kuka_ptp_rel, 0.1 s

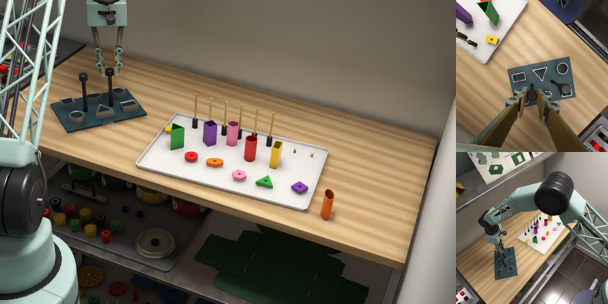R joints -19 45 85 0 50 166, 860 289 999, 0 0 -100, -55 83 0, 26. Torso joints 151. Base. Camera -691 -732 1987, 76 29 -57, 40 -91 7

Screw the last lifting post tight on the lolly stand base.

PTP_REL {A1 0.19, A2 0.15, A3 -0.28, A4 0.50, A5 0.36, A6 -0.38}
GRIP(44.3)
